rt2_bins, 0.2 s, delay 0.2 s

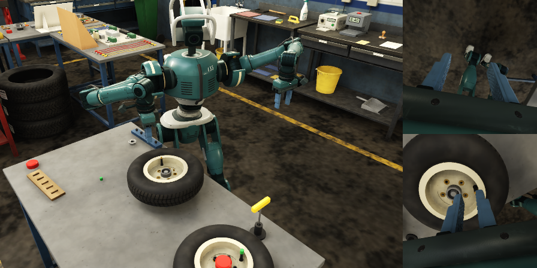R 419 -322 243, 1 1 -100, -100 3 -1, 20. L 401 299 276, 0 1 -100, 23 -97 -1, 56. Base. Camera 1487 -519 922, -79 31 -53, 36 93 1

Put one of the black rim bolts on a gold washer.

0 128 128 128 128 128 128 210 136 91 122 129 127 104 198 128 128 128
